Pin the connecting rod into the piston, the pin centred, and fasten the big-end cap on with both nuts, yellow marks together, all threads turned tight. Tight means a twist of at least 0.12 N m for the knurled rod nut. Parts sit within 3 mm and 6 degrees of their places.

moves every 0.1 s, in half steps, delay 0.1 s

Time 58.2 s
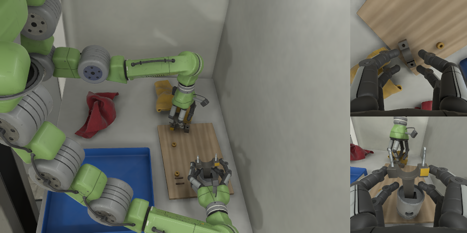C545 R551723418492510599598485509072t518455647i518543647m482527646r482472647e481704372 L533736482501600497455497411034t518525647i518475647m482475647r482525647e455679481

R513496503497500521500m500496500r500505500 L497504503505450503500
R513496503499500519500m500496500r500505500 L499500502502470501500
R507498502499500513500m500496500r500505500 L496500501502486500500
Rm500496500r500505500 L498498500
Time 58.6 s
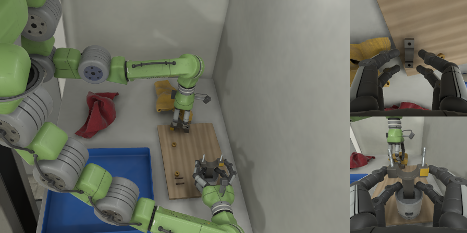C545 R554723418491509599600499509072t518455647i518543647m482522646r482478647e485702371 L533737482500600500486500401034t518525647i518475647m482475647r482525647e456679481

Rm500496500r500505500 L498498500500500500500
Rm500496500r500501500
Rm500496501
R498498500t500507500i500491500m500492498r500510497 L498500500
Rt500519498i500474496m500478490r500525489 L498508500
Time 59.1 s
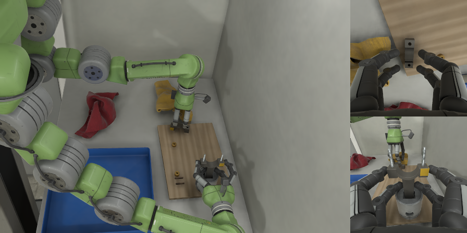C545 R554723418491510599600500509072t518455647i518543647m482519647r482480647e486701371 L533737482500600500486500401034t518525647i518475647m482475647r482525647e456679481

Rt500530494i500459488m500465480r500538479 L498518500
Rt500531493i500457486m500463478r500539477 L496528501
Ri500457486 L496534501t500497500i500503500m500503500r500496500
Rr500538478 L498530500t500495500i500505500m500505500r500494500
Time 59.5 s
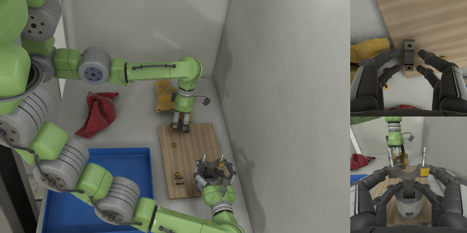C545 R554723418491510599600500509067t518458646i518541646m482517646r482483646e486701371 L533742482500600500486500401034t518525647i518475647m482475647r482525647e456681481

L498518500t500495500m500505500
L498508500t500495500i500505500m500505500r500494500
Lt500495500i500505500m500505500r500494500
Lt500495500i500505500m500505500r500494500
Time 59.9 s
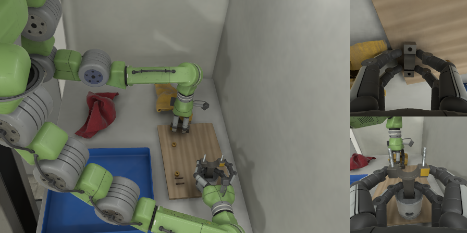C545 R554723418491510599600500509066t518458646i518541646m482517646r482483646e486701371 L533746482500600500486500401024t518520647i518480647m482480647r482519647e456682481

Lt500495500i500505500m500505500r500494500
Lt500499499i500502499m500503499r500497499
Lt500491496i500514494m500515494r500485493
Lt500483492i500525488m500526488r500474487
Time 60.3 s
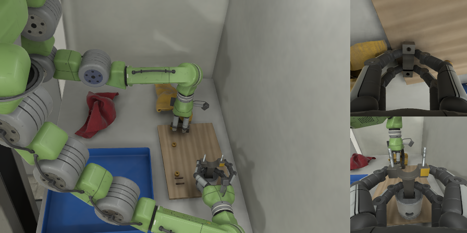C545 R554723418491510599600500509066t518458646i518541646m482517646r482483646e486701371 L533746482500600500486500401018t518516647i518482647m482482647r482516648e456682481

Lt500477489i500531483m500533482r500467481
Li500530484r500468482
Lm500532483
hold
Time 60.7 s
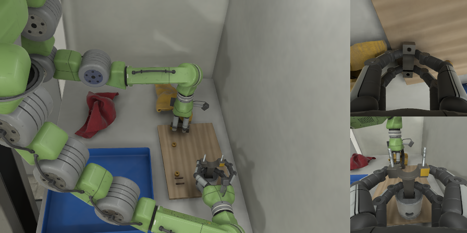C545 R554723418491510599600500509066t518458646i518541646m482517646r482483646e486701371 L533746482500600500486500401014t518515646i518484646m482484646r482514646e456682481

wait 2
L499484496500508500500
Re504496499 L501468489500518500500e507496496
L507448478500542500500
L509432465500566500500
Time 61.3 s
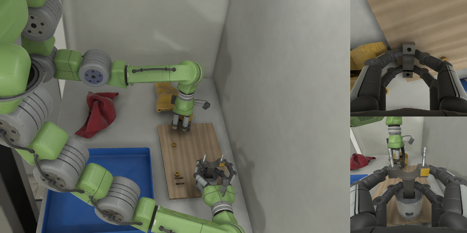C545 R554723418491510599600500509066t518458646i518541646m482517646r482483646e486701371 L534740480500600500470500405014t518515646i518484646m482484646r482514646e457681480

L516422448500582500500
L521424437500592500500
L524426426498594500500
L525430419498590500500
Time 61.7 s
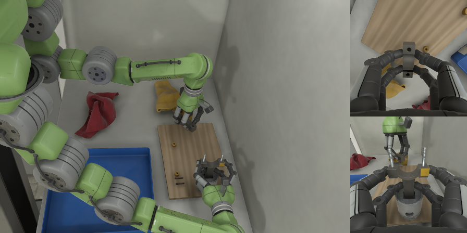C545 R554723418491510599600500509066t518458646i518541646m482517646r482483646e486701371 L538726469500600500423500436014t518515646i518484646m482484646r482514646e460676476

Re504496499 L526434417500588500500e546468463
L528436414500588500500e547468459
Re504496499 L529440412498588500500e551466456
L528444410498590500500
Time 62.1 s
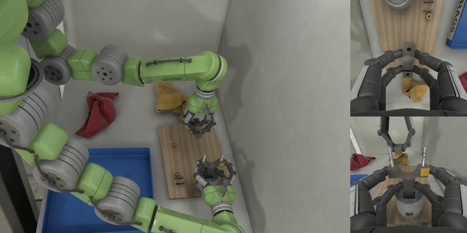C545 R555723418491510599600500509066t518458646i518541646m482517646r482483646e486701371 L544712450500600501400500497014t518515646i518484646m482484646r482514646e470669468

L529450412500592500500
L528456414500594498500
L524466424498598499500
L520474435498598499500
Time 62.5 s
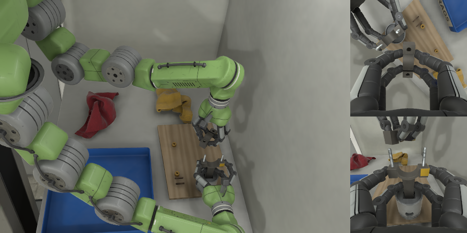C545 R555723418491510599600501509066t518458646i518541646m482517646r482483646e486701371 L551702431499600501422499562014t518515646i518484646m482484646r482514646e480661458

L514488451498594499500
L509498465498586499500
L504504483498566499500
L500504492500544498500
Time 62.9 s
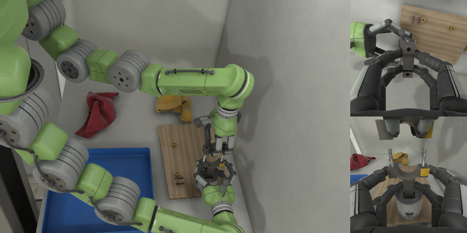C545 R555723418491510599600501509066t518458646i518541646m482517646r482483646e486701371 L554701420500600500482500598014t518515646i518484646m482484646r482514646e486659450

Rm500464479r500537479 L498502499500522498500
hold
hold
hold
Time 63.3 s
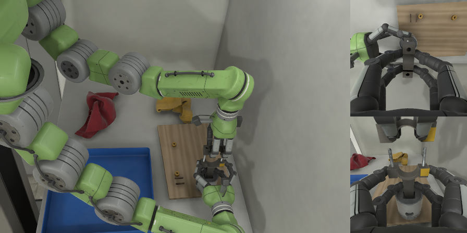C545 R555723418491510599600500509066t518458646i518541646m482517646r482483646e486701371 L555702420500600500491500600014t518515646i518484646m482484646r482514646e486660450

hold
hold
hold
L495496503
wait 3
L498498500
L498500500500498500500
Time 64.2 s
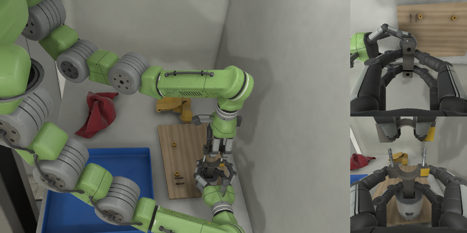C545 R555723418491510599600500509066t518458646i518541646m482517646r482483646e486701371 L554702420500600500491500600014t518515646i518484646m482484646r482514646e486660450

L498504499
L496506499502498501500
L496506499
L496508501500498500500
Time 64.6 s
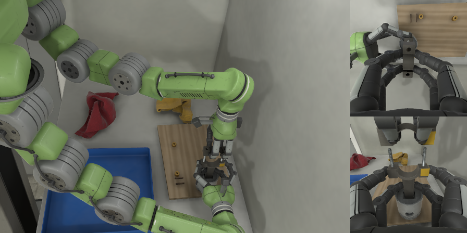C545 R555723418491510599600500509066t518458646i518541646m482517646r482483646e486701371 L555703420500600501490499599014t518515646i518484646m482484646r482514646e486660450

L497512503
L497516505
L497522503
L496526501
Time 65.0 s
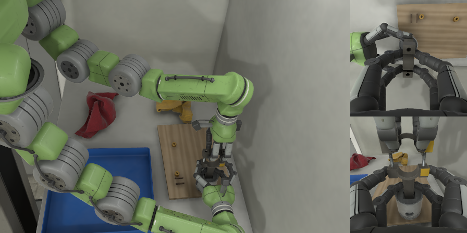C545 R555723418491510599600500509066t518458646i518541646m482517646r482483646e486701371 L555706420499600501489499599014t518515646i518484646m482484646r482514646e486663450

L496524501
Rm500465480r500537480 L496518501
L497510503
L497506503
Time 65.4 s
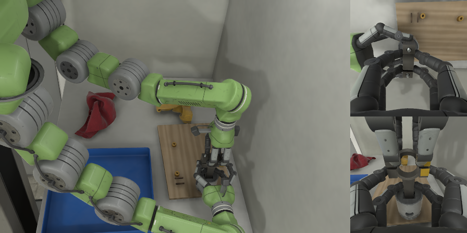C545 R555723418491510599600500509066t518458646i518541646m482517646r482483646e486701371 L555711420499600501489499599014t518515646i518484646m482484646r482514646e486665450

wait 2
Lt501484493i500523490m500525489r500476489
Lt500494498i500508497m500509497r500491497
R498500500 L496498501t500501500i500499500m500499500r500501500
Lt500501500i500499500m500499500r500501500
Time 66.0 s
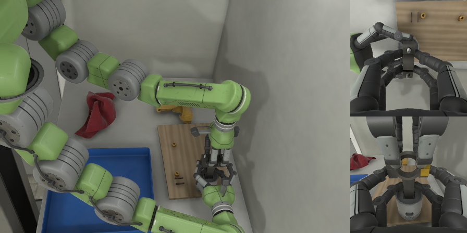C545 R554723418491510599600500509066t518458646i518541646m482517646r482483646e486701371 L555712420500600501489499599015t518515646i518484646m482483646r482515647e485666450

R496502501 L497492503t500502500i500499500m500499500r500501500
R496504501 L497480503t500502500i500498500m500498500r500502500
L496456507501494498500t500505500i500496500m500496500r500506500
R496506501 L489438515503484497500i500495500m500496500
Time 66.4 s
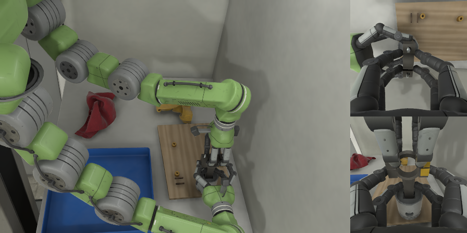C545 R555723418491509599600500509066t518458646i518541646m482517646r482483646e486701371 L554710420500600501489499599020t518518647i518482646m482481647r482517647e486665450

Re504496499 L479440532509466494500i500497500e478466510
Re504498499 L470458551514450488500m500499500e459474517
R496508501 L460494568515442486500
L454528578514442484500
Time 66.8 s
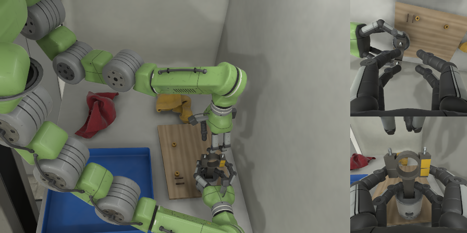C545 R555723418491509599600500509066t518458646i518541646m482517646r482483646e486700371 L551699426505600507466495594028t518522647i518478646m482477647r482522647e480659452

L454552578513446484500e439552534
L457564573511452485500e439552534
L460570570509458485500
L462576568509462485500
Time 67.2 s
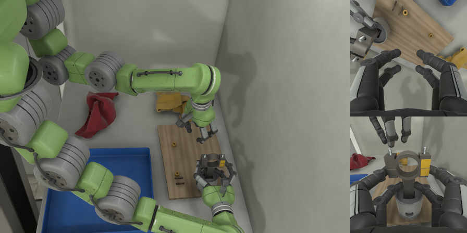C545 R555723418491509599600500509066t519458646i518541646m482517646r482483646e487700371 L541710444512597520429495570028t518522647i518478646m482477647r482523647e463672461

L465576565507468488500
L465578563504474491500
L467578558502484493500
L470574551
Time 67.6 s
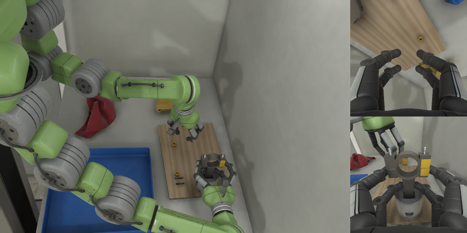C545 R555723418491509599600500509066t519458646i518541646m482517646r482483646e487700371 L534724457515595526416499554028t518522647i518478646m482477647r482523647e454682467

L478556537502498500500
L488538524
L494518510500500500500
L497504503
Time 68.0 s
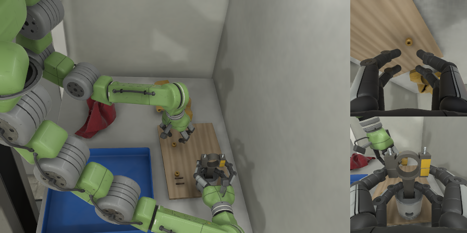C545 R555723418491509599600500509066t519458646i518541646m482517646r482483646e487700371 L529737465516595527414500551028t518522647i518478646m482477647r482523647e447689471

hold
hold
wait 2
L502500500
Rt500529492m500466481r500536480
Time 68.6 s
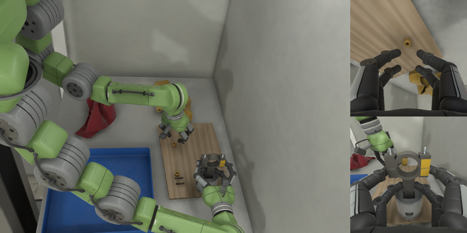C545 R555723418491509599600500509066t519458646i518541646m482517646r482483646e487700371 L529738465516595527414500551028t518522647i518478646m482477647r482523647e446690471

L502500500
L500500500
hold
hold
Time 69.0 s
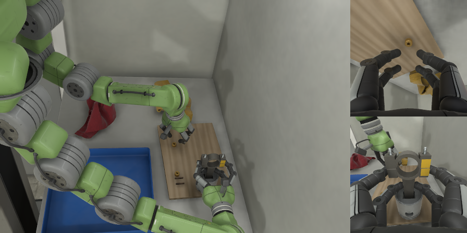C545 R555723418491509599600500509066t519458646i518541646m482517646r482483646e487700371 L530738465516595527414500551028t518522647i518478646m482477647r482523647e447690471

L498508500
L498518500
L500528500
L500530500t500497500i500502500m500503500r500496500
L500524500t500495500i500504500m500505500r500494500
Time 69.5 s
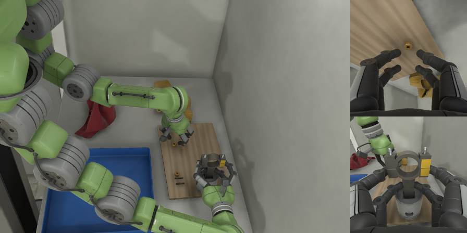C545 R555723418491509599600500509066t519458646i518541646m482517646r482483646e487700371 L530741465516595527414500551028t518522647i518478646m482477647r482523647e447691471

L500516500m500505500
Lt500495500i500504500m500505500r500494500
L498502500t500495500i500504500m500505500r500494500
Lt500495500m500505500r500494500
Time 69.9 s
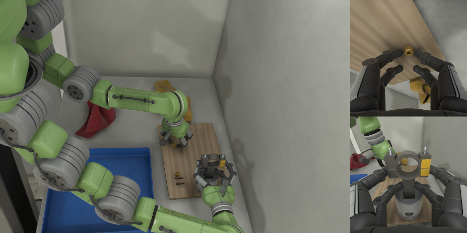C545 R555723418491509599600500509066t519458646i518541646m482517646r482483646e487700371 L530745465516595527414500551020t518517647i518481646m482482647r482517647e447692471

Lt500495500i500504501m500505500r500494500
Lt501500500i500499500m500505500r500494500
Lm500505500r500494500
Li500499500m500505500r500494500
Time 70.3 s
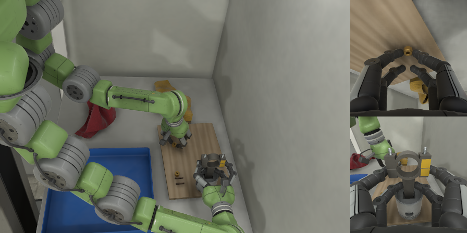C545 R555723418491509599600500509066t519458646i518541646m482517646r482483646e487700371 L530745465516595527414500551015t518514647i518483647m482488647r482509647e446692471

Lm500506500
Lm500506500
Lt500496498i500505498m500505497r500494496
Ri501457485m501466481 Lt500492497i500511496m500510494r500488494
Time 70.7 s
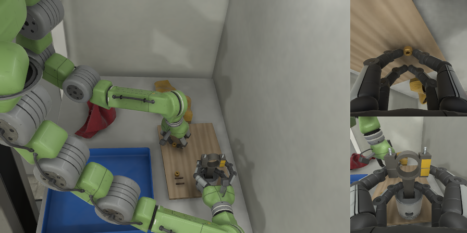C545 R555723418491509599600500509066t519458646i518541646m482517646r482483646e487700371 L530745465516595527414500551015t519514647i518482647m482492648r482506648e446692471

Lt500489496i500515494m500514492r500484491
hold
hold
L503486495
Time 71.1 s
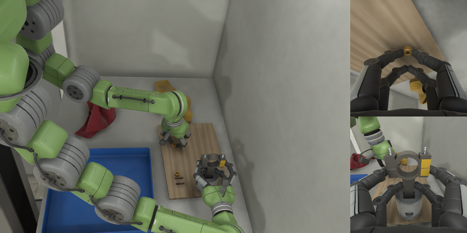C545 R555723418491509599600500509066t519458646i518541646m482517646r482483646e487700371 L530745465516595527414500551012t519512646i518484646m482493646r482504646e446692471

L510470489500496500500
L521446476500494500500
L528426464500492500500
L538416453500492500500
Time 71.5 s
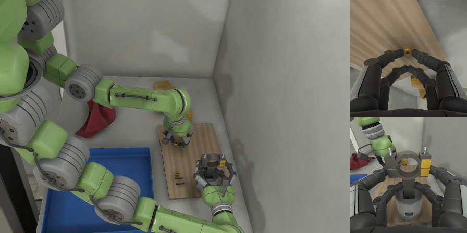C545 R555723418491509599600500509066t519458646i518541646m482517646r482483646e487700371 L532739462515595528413500549012t519512646i518484646m482493646r482504646e450689469

L542416448500492500500
Ri501457485m501466482r501536481 L544418445498492500500
L545420443498492500500e564438461
L549422440500492500500
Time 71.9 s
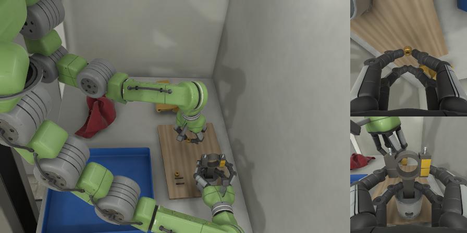C545 R555723418491509599600500509066t519458646i518541646m482517646r482483646e487700371 L541721451513595528410500543012t519512646i518484646m482493646r482504646e462676462

L550426438500492498500
Rt499529493i501457485m501466482r501536481 L551430435500492498500e562426453
Ri501457485m501466482r501536481 L553438435500490498500e566430450
Ri501457485m501466482r501536481e502500500 L553456435498488499500e566442450
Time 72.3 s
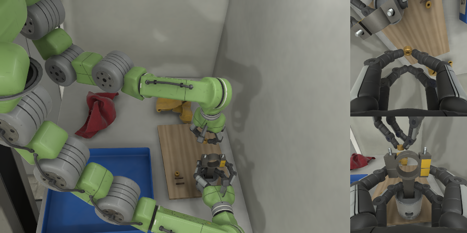C545 R555723418491509599600500509066t519458646i518541646m482517646r482483646e486701371 L551706438511595530407499538012t519512646i518484646m482493646r482504646e476661452

Ri501457485m501466482r501536481 L549478442498488499500e557448456
Ri501457485m501466482r501536481e502500500 L535498458500490498500e541468467
Ri501457485m501466482r501536481e502498500 L519510477499494496500e524492481
Ri501457485m501466482r501536481 L508510492497496497500e511504493
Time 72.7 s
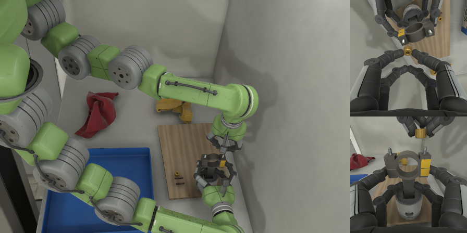C545 R555723418491509599600500509066t518458646i518541646m482517646r482483646e486701371 L561700425508595531404498529012t519512646i518484646m482493646r482504646e488649442

Ri501457485m501466482r501536481 Le504506499
Ri501457485m501466482r501536481 L500500502
Ri501457485m501466482r501536481
Ri501457485m501466482r501536481
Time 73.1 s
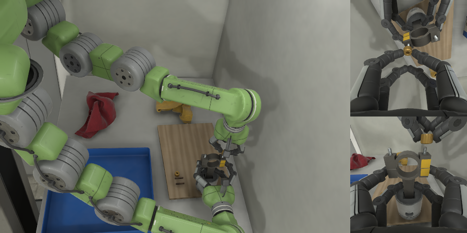C545 R555723418491509599600500509066t518458646i518541646m482517646r482483646e486701371 L562702424508595530404500527012t519512646i518484646m482493646r482504646e489649442

Ri501457485m501466482r501536481
Ri501457485m501466482r501536481
Ri501457485m501466482r501536481 L497502503502500500500
Ri501457485m501466482r501536481
Ri501457485m501466482r501536481 L497504503502500500500
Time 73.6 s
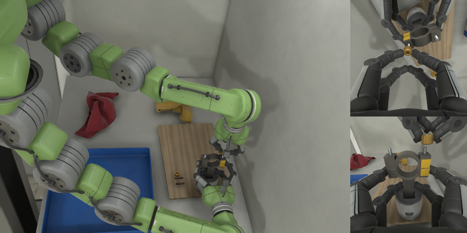C545 R555723418491509599600500509066t518458646i518541646m482517646r482483646e486701371 L562702424509595531404500527012t519512646i518484646m482493646r482504646e489650442

Ri501457485m501466482r501536481 L497504505
Ri501457485m501466482r501536481 L497506505
Ri501457485m501466482r501536481 L499506502
Ri501457485m501466482r501536481 L499506502
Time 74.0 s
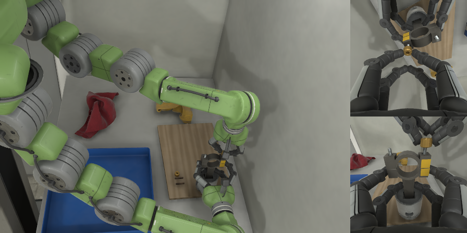C545 R555723418491509599600500509066t518458646i518541646m482517646r482483646e486701371 L562703424509595531404500527012t519512646i518484646m482493646r482504646e489651442

Ri501457485m501466482r501536481 L498506500
Ri501457485m501466482r501536481 L497508503
Ri501457485m501466482r501536481 L497506503
Ri501457485m501466482r501536481 L499502502
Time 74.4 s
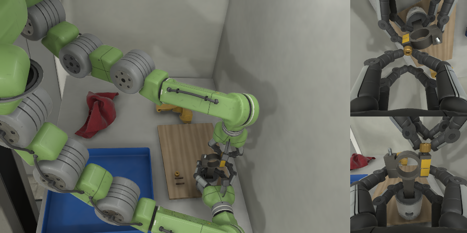C545 R555723418491509599600500509066t518458646i518541646m482517646r482483646e486701371 L562705424509595531404500527011t519512646i518484646m482493646r482504646e489652442

Ri501458485m501466482r501536481
Ri501458485m501466482r501536481
Ri501457485m501466482r501536481
Ri501457485m501466482r501536481
Ri501457485m501466482r501536481 L499502502502506501500
Ri501457485m501466482r501536481 L502502501502534500500
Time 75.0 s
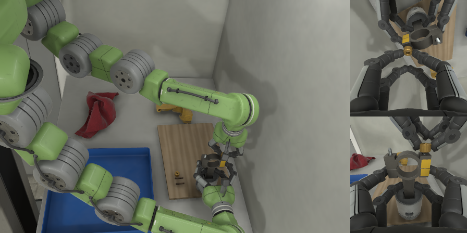C545 R555723418491509599600500509066t518458646i518541646m482517646r482483646e486701371 L562705424509595531404500528011t519512646i518484646m482493646r482504646e489652441

Ri501457485m501466482r501536481 L504502499500564500500
Ri501457485m501466482r501536481 L504502499500584500500
Ri501457485m501466482r501536481 L505502497500594500500
Ri501457485m501466482r501536481 L505502495500598500500
